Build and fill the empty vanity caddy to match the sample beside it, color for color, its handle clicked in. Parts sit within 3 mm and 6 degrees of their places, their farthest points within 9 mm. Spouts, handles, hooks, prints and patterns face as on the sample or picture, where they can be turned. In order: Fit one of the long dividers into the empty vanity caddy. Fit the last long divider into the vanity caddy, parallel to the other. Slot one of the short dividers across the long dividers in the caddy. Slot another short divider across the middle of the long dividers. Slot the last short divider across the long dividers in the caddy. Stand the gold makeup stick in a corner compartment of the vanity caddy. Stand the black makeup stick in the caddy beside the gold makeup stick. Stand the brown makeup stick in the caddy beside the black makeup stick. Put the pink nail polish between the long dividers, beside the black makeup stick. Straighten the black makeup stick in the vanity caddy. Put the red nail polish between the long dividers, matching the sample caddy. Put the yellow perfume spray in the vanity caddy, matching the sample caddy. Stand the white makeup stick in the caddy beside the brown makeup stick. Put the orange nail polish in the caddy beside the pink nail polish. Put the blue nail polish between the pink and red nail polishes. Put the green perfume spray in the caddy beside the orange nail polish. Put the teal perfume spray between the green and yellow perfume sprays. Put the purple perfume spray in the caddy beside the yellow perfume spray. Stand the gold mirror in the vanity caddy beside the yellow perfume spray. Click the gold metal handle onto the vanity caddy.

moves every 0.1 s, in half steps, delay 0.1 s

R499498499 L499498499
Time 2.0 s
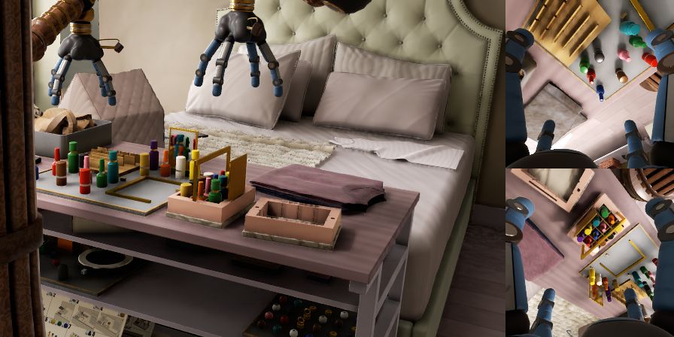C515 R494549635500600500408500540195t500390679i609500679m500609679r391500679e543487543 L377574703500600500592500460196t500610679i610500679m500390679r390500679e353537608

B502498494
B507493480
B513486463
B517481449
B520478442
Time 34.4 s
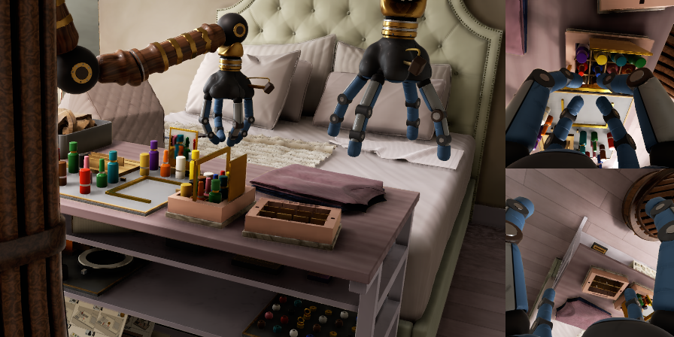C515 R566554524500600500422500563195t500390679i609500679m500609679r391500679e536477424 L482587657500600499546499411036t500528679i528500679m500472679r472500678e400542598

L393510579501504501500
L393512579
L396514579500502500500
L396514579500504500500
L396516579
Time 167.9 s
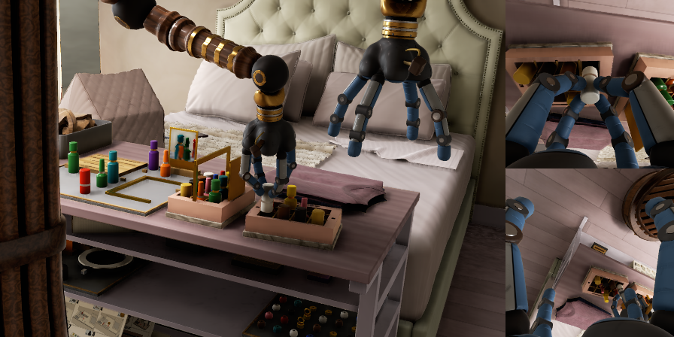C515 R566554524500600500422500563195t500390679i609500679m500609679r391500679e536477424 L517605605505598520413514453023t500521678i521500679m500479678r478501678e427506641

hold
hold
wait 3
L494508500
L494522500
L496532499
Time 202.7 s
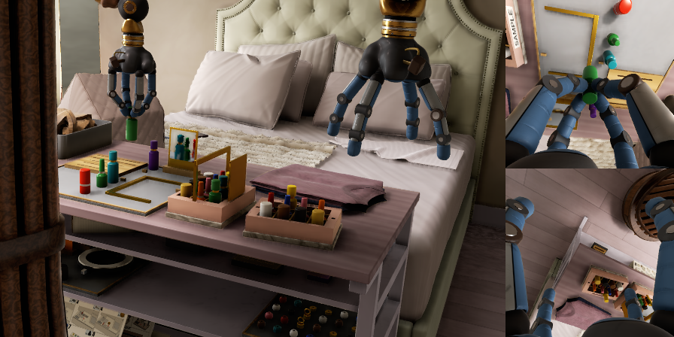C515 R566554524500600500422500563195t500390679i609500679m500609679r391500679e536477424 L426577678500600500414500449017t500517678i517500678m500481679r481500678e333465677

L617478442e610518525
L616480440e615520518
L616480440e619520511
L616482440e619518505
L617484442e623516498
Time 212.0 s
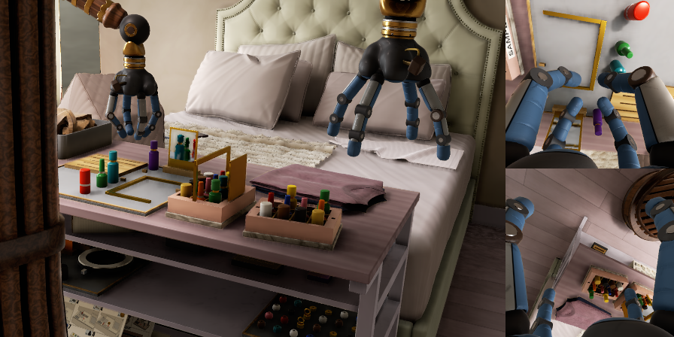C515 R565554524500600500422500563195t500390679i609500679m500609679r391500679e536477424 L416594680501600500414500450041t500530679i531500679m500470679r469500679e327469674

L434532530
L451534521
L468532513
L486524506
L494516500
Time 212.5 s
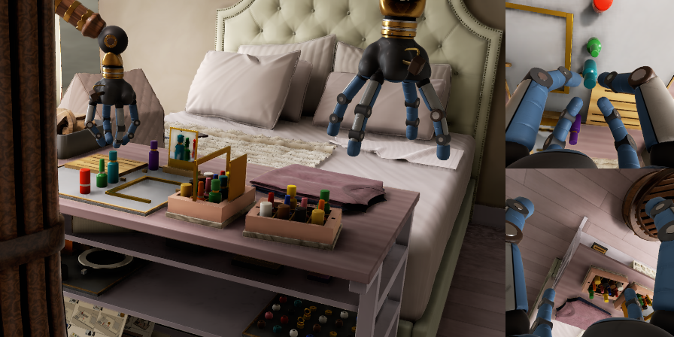C515 R565554524500600500422500563195t500390679i609500679m500609679r391500679e536477424 L405603686500600500414500450041t500530679i531500679m500470679r469500679e321471670

hold
hold
hold
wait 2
L501500501
L503500500
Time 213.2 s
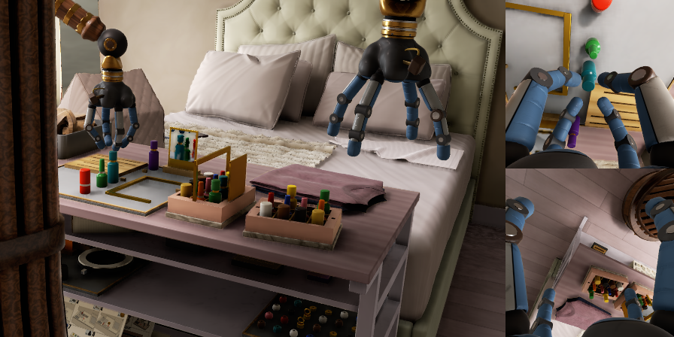C515 R566554524500600500422500563195t500390679i609500679m500609679r391500679e536477424 L405603686500600500414500449041t500530679i531500679m500470679r469500679e321472670

L501500499
hold
hold
L499512499t500497500i496500500m500503500r503500500
L499526499t500495500i495500500m500505500r505500500
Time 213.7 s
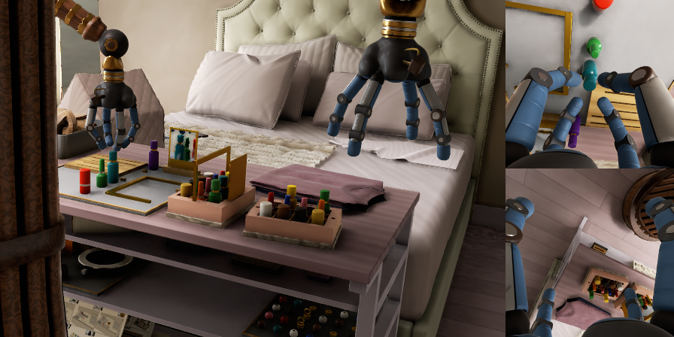C515 R566554524500600500422500563195t500390679i609500679m500609679r391500679e536477424 L405605686500600500414500449041t500530679i530500679m500470679r469500679e322473670

L499532499t500495500i495500500
L500528497t500495500i494500500m500505500r505500500
L499520499t500495500i494500500m500505500r505500500e514510503
L499512499t500495500i494500500m500505500r505500500
Lt500495500i494500500m500506500r505500500
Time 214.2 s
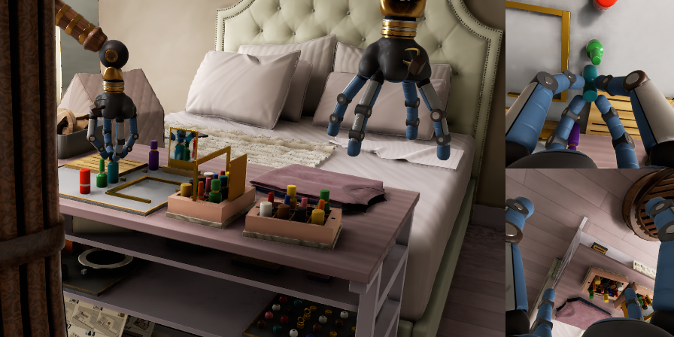C515 R566554524500600500422500563195t500390679i609500679m500609679r391500679e536477424 L405612686500600500414500450025t500522679i522500679m500477679r477500679e324477670

Lt500495500i494500500m500506500r505500500
Lt500495500i494500500m500506500r505500500
Lt500498499i497500499m500503499r502500499
Lt500493496i490501494m500511494r510500494
Lt500488492i482501488m500519488r518500489
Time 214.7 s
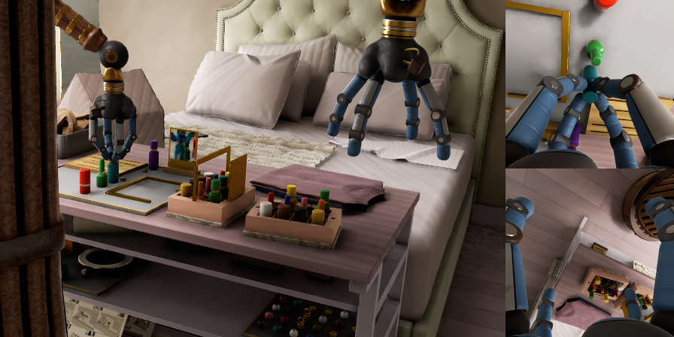C515 R566554524500600500422500563195t500390679i609500679m500609679r391500679e536477424 L405612686500600500414500449019t500519679i518500680m500481680r480500679e324477670

Lt500484490i477500485m500523485r523500486
Lt500485491i478500486m500522486r521500487
Li479500487
L499494499
L499486499
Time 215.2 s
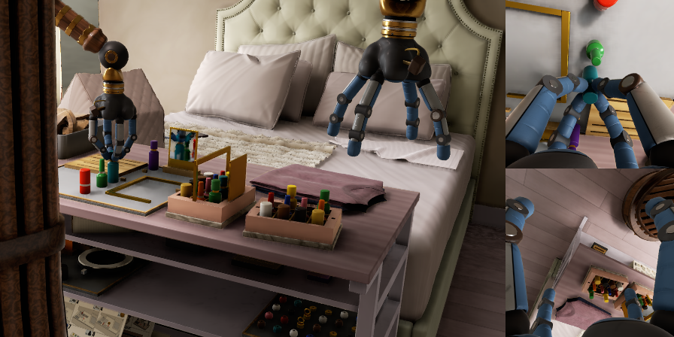C515 R566554524500600500422500563195t500390679i609500679m500609679r391500679e536477424 L405611686500600500414500449017t500518678i517500679m500482679r481500678e324477670

L501476499
L513464493
L531448483
L556436472
L579430460e551480528
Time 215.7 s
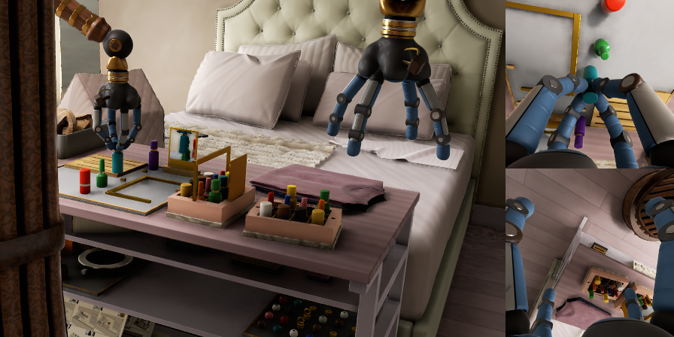C515 R565554524500600500422500563195t500390679i609500679m500609679r391500679e536477424 L412600682500600500414500449017t500518678i517500679m500482679r481501678e325472672

L596432452e568486531
L603436447e578492529
L606442447e586498527
L607444446e593502522
L607448443e600504518
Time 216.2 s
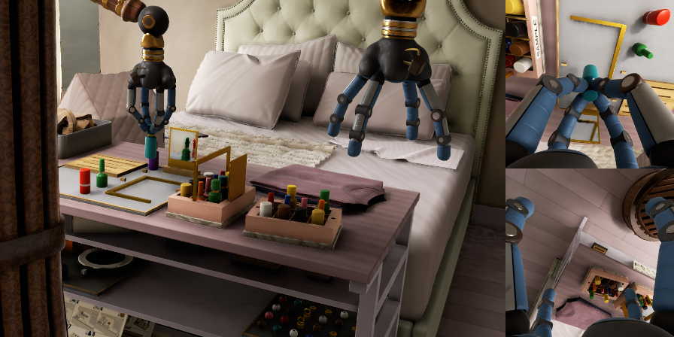C515 R566554524500600500422500563195t500390679i609500679m500609679r391500679e536477424 L441583669500600500414500449017t500518678i517499679m499482679r481501678e346470680

L609452445e605502514
L609454445e609500510
L609456445e613502503
L610458446e616502497
L612460445e617500490
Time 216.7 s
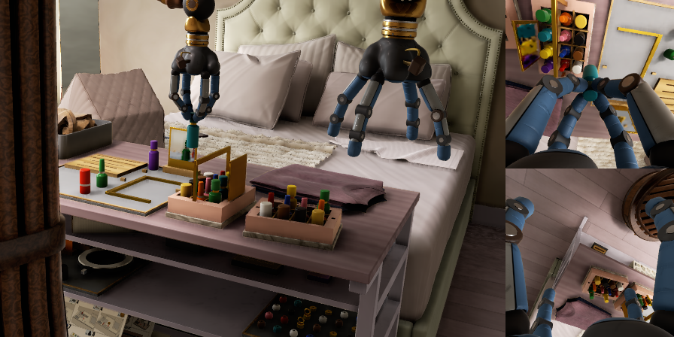C515 R566554524500600500422500563195t500390679i609500679m500609679r391500679e536477424 L472571654499600500414500449017t500518678i517499679m499482679r481501678e376470682

L612460445e619498483
L612462445e620496476
L612466445m502521487r520498488e619496469
L612470445e617494461
L613472443e617494453
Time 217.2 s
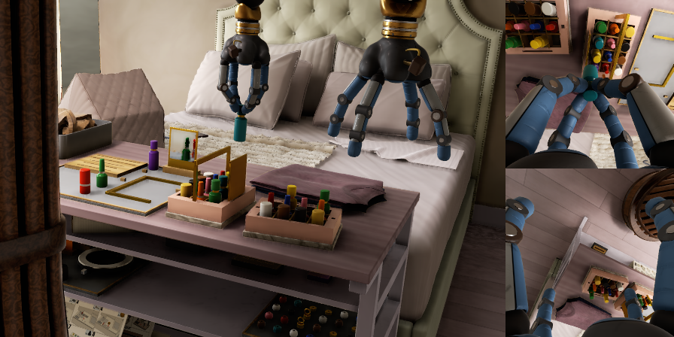C515 R566554524500600500422500563195t500390679i609500679m500609679r391500679e536477424 L504562639499600500414499449017t500518678i517499679m499482679r481501678e409468675

L613474443e617494445
L610482443e609494439
L605490449e604498432
L592500453e590502432
L575512462e572510436
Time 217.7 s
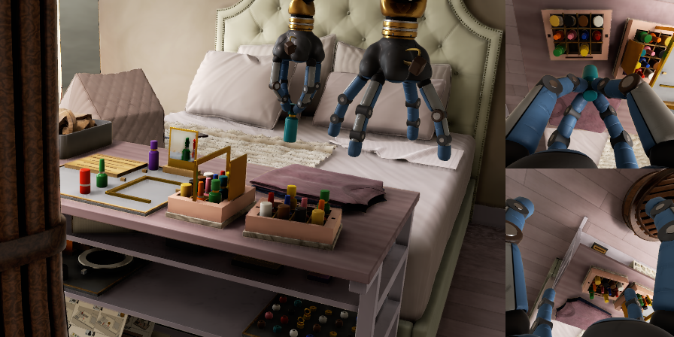C515 R566554524500600500422500563195t500390679i609500679m500609679r391500679e536477424 L534558624499600500414499449017t500518678i517499679m499482679r481501678e438467658

L551528474e554516446
L527546487e531522460
L508568497e518536467
L497592503e510548467
L494602503e511552463
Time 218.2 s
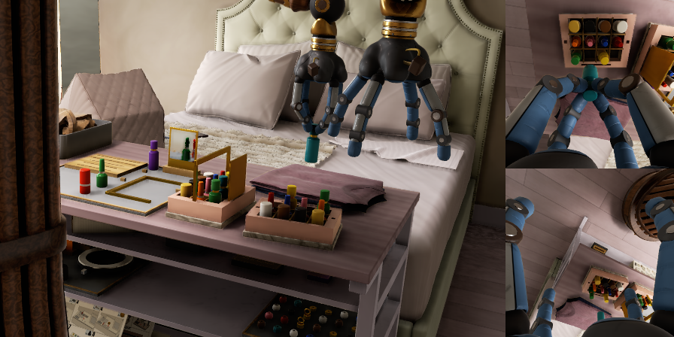C515 R566554524500600500422500563195t500390679i609500679m500609679r391500679e536477424 L543574620499600500414499449017t500518678i517499679m499482679r481501678e446474647

L496598501e508552460
L494586500e510546462
L494570503
L494550503
L494532500
